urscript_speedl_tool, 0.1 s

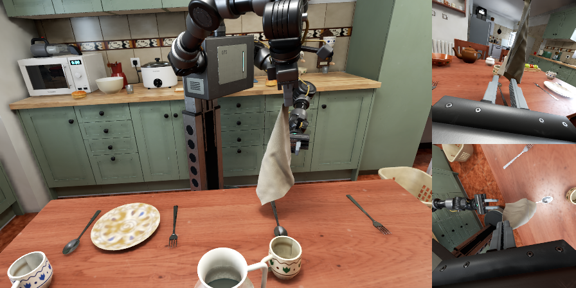R 184 169 641, 20 92 34, -16 38 -91, 2. L 244 380 763, -33 -2 -94, -94 0 33, 24. Camera 535, -2 41 91, 100 5 0

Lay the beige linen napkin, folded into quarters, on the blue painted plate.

speedl(in_tool([0.000, 0.000, 0.000, 0.00, 0.00, 0.00]), a=5) # right
rq_move(243) # right
speedl(in_tool([-0.032, -0.005, 0.092, -0.02, 0.44, 0.04]), a=5) # left
rq_move(199) # left
